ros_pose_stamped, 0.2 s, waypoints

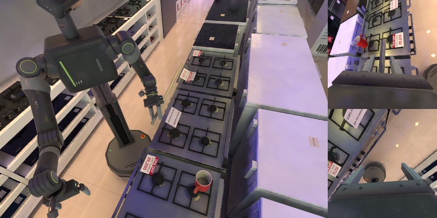R 642 -235 197, 0 0 -100, 0 -100 0, 110. L 422 247 213, 73 -18 -66, -61 -61 -51, 43. Camera 998 91 953, -63 22 -75, 42 90 -8
right_pose: {position: {x: 0.6420, y: -0.2346, z: 0.1972}, orientation: {x: 1.000, y: 0.000, z: -0.002, w: 0.001}}
right_gripper: {position: 0.1100}
left_pose: {position: {x: 0.4222, y: 0.2468, z: 0.2125}, orientation: {x: -0.802, y: 0.430, z: -0.402, w: 0.102}}
left_gripper: {position: 0.0433}

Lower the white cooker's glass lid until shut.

right_pose: {position: {x: 0.6402, y: -0.2341, z: 0.1980}, orientation: {x: 1.000, y: 0.001, z: -0.001, w: 0.001}}
left_pose: {position: {x: 0.3833, y: 0.2525, z: 0.1784}, orientation: {x: -0.764, y: 0.447, z: -0.442, w: 0.145}}
left_gripper: {position: 0.0345}
